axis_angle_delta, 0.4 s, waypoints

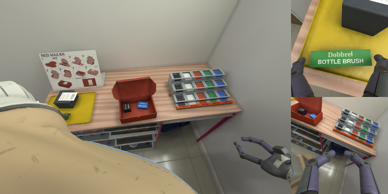R 394 -243 1128, 54 57 -62, 81 -55 20, 22, tips 0 -19 146, 0 19 147. L 49 760 907, 30 40 -87, 80 -60 0, 126, tips 0 94 133, 0 -94 134. Base. Head 31 53. Camera 75 39 1615, 52 31 -80, 51 -86 0

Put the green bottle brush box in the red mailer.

right position: 0.0 0.0 0.0; rotation: 0.97 0.24 -0.03 0.1; gripper: 2.3; thumb: 0.0 0.0 0.0; index: 0.0 0.1 0.0
left position: 0.0 -0.2 -0.1; rotation: 0.03 0.50 0.87 0.1; thumb: 0.0 -0.1 0.0; index: 0.0 0.0 0.0
base: 0.0 0.0 0.0
